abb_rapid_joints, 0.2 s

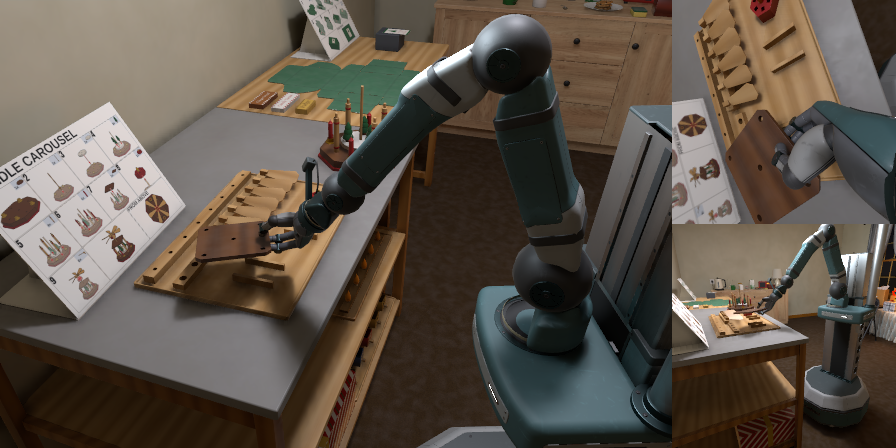R joints 27 14 130 -7 142, 542 -240 862, 96 -8 -27, -28 -41 -87, 0, tips 21 40 106, 21 60 125, 5 50 120. Torso joints 474. Base. Camera 405 637 1486, -2 -83 -56, -100 2 -1
MoveAbsJ [27.4,13.9,130.4,-6.6,142.1], vmax, fine, tool0;
g_MoveTo 0.0;
Set_thumb [21.5,40.5,106.1];
Set_index [21.0,60.2,124.8];
Set_middle [5.1,50.2,120.2];
Set_torso [474.3];
Set_base [0.0,0.0,0.0];

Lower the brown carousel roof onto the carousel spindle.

MoveAbsJ [27.9,12.2,130.2,-4.8,142.1], vmax, fine, tool0;
Set_thumb [18.1,42.2,104.5];
Set_index [21.0,55.9,123.5];
Set_middle [5.0,36.9,109.6];
